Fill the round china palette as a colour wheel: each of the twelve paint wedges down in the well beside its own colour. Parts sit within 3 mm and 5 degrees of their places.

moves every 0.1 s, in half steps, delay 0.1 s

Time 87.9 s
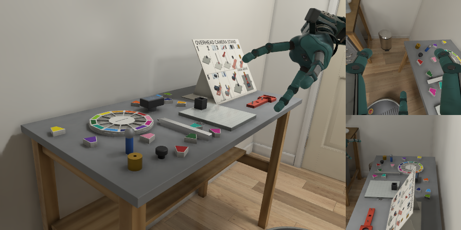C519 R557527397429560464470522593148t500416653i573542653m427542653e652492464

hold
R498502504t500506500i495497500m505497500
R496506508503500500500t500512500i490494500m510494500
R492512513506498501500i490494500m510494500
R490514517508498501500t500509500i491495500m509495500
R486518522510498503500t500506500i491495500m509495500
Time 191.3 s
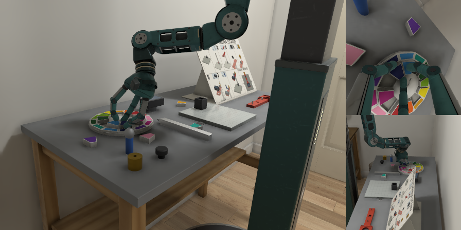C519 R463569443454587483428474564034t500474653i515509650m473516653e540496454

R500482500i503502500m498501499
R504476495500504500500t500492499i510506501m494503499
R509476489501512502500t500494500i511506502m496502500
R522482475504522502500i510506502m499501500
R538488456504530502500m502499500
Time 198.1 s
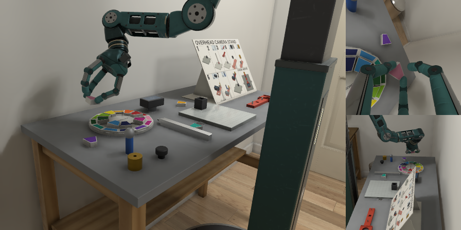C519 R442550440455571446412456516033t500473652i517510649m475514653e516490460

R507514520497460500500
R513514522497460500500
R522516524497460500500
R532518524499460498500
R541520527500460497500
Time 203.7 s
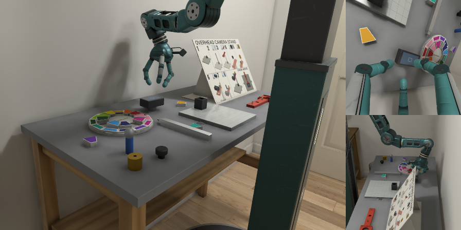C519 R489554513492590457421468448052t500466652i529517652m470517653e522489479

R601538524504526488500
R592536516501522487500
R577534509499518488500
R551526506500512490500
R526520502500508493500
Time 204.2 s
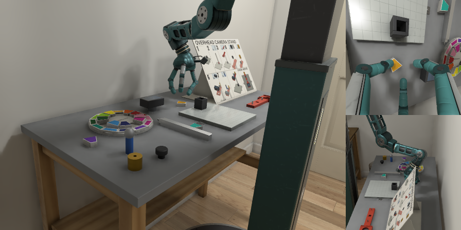C519 R512563518492591459409477466052t500466652i529517652m470517653e531491479

R508510501
hold
hold
hold
R491516494
R483532490
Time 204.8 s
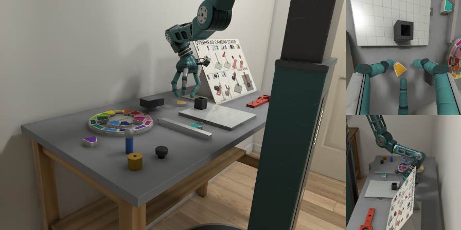C519 R514565518494591460407479468052t500466652i529517652m470517653e531491480

R485534489
R493526493
R498518497
R500510500
R500504500
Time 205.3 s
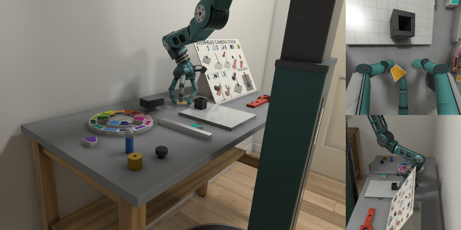C519 R511572516494591460407480468052t500466652i529517652m470517653e529490481

hold
hold
Rt500505500i496498500m505497500
Rt500511500i491495500m510494500
Rt500512500i490494500m511494500
Rt500505500i496498500m504498500
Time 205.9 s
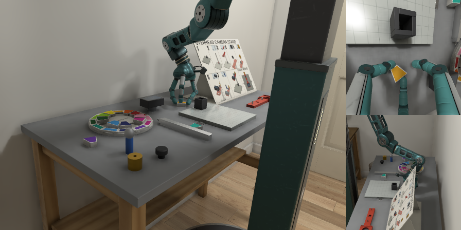C519 R511572516494591460407479468041t500472653i525514652m475515653e529490481

Rt500502498i499499498m505497497
Rt500503497i498499498m507496496
R500496500
R500488500t500509498i495497499m509495497
R500480497501504502500
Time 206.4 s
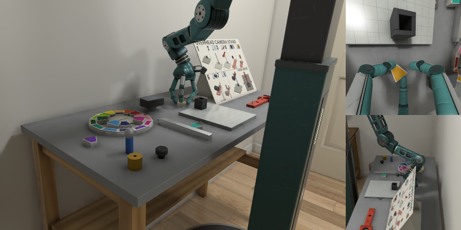C519 R511572516494591460407479468036t500472652i520511651m476514652e529490481

R501476494506510505500
R497472485510516510500
R493470473514520512500
R487468458513524515500
R484470446514524517500
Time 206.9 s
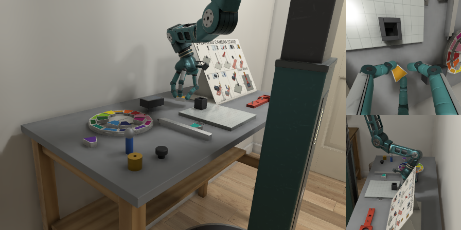C519 R510565513482593469406475478033t500473653i516509650m475514653e535493472

R478474437513524518500
R473478431511526519500
R467480425509526520500
R463484421507526520500
R456488421501526519500
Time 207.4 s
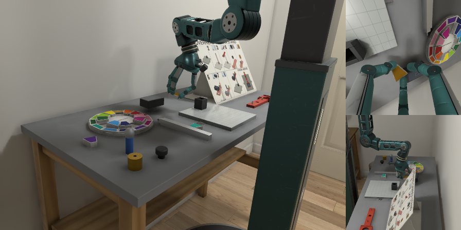C519 R503559496462591485408461496033t500473653i516509650m475514653e546496452

R447490425495528518500
R437494432490528514500
R430498439485528510500
R423502449483526504500
R415504460481526501500
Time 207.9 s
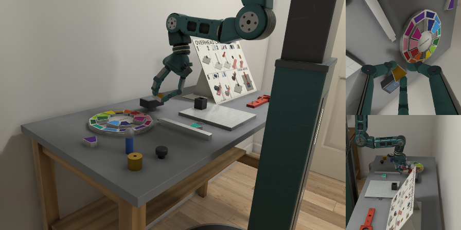C519 R488557477449586492415452521033t500473653i516509650m475514653e555495446

R408506470482526498500
R405510479483528493500
R403512488486528490500
R409516496487528489500
R422518501490526490500
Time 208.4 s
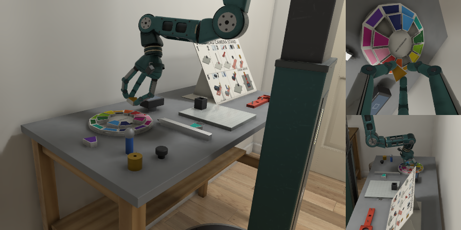C519 R464559471452587492421461547033t500473653i516509650m475514653e540496456

R441518503493524490500
R463516504497520492500
R482514503498516494500
R494510502498510497500
hold
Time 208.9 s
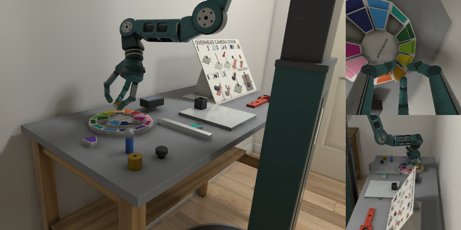C519 R453564472458591497429469563033t500473653i516509650m475514653e526494461

hold
hold
R497512500500498497500
R497524500501496494500
R497524500
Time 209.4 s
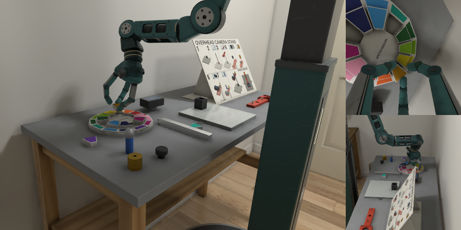C519 R453566472459591497428470563033t500473653i516509650m475514653e525493461

R500516500499498498500
R502510496
R503506493496500498500
R500506497487500495500
R499508506480500492500
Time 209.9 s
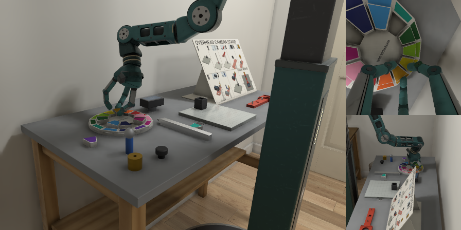C519 R453569471461592494427473563033t500473653i516509650m475514653e522492462

R497506507484500494500m510496497
Rm510496497
R500502500499500498500m510496497
R500502500m510496497
Rm510496497
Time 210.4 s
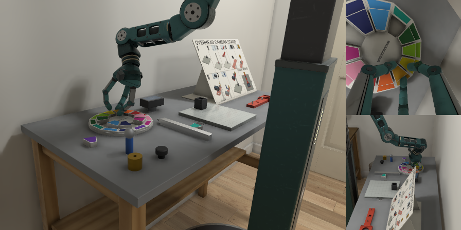C519 R453570471464592485426482565033t500473653i516509650m475514653e517490466

Rt500506498m508497498
Rt500502499m503499499
R500500500t500499500m499500500
Rt500499500i501501500m499501500
R502496499t500498500i502501500m498501500
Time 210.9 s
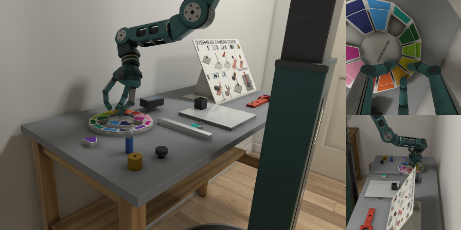C519 R453570471464592486426482565034t500472653i516509650m475515653e517490466

R502486499t500498500i503502500m498501500
R500478497t500494500i508504501m495503500
R495472482498498504500i510506502
R490472458496494508500i509505502m497501500
R485474430495492511500t500499499i506504501
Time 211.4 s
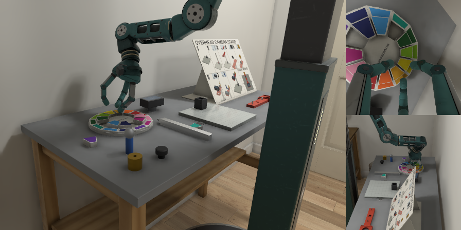C519 R452565469463592484426481564048t500466653i524514651m470517653e519491465

R482478412494490512500i504502501
R483484399492490516500
R483490399491490519500
R486496400491490519500
R486498400491488519500
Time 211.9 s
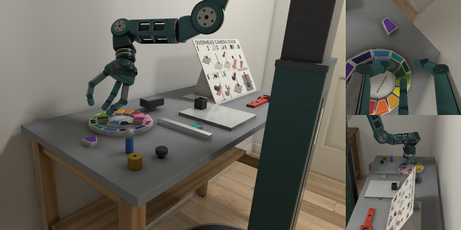C519 R448561445453585476423475559052t500466652i529517652m469518653e524493458

R487502399491488519500
R488506400490488517500
R491510408492490516500
R493510421492492513500
R496514442494494509500
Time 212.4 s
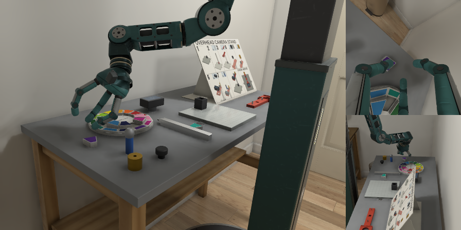C519 R444562420444575465422467554052t500466652i529517652m469518653e526494453

R496514459496496508500
R498510480
R500504493498498501500
hold
hold
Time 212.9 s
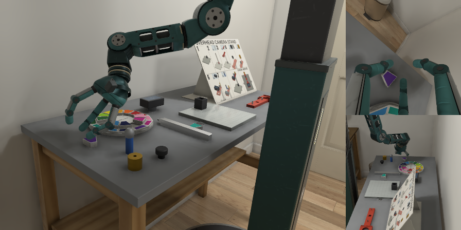C519 R444564412442572462422465552052t500466652i529517652m469518653e525494451

R505516514
R510532525500498500500
R513536522
R509526513
R506518505
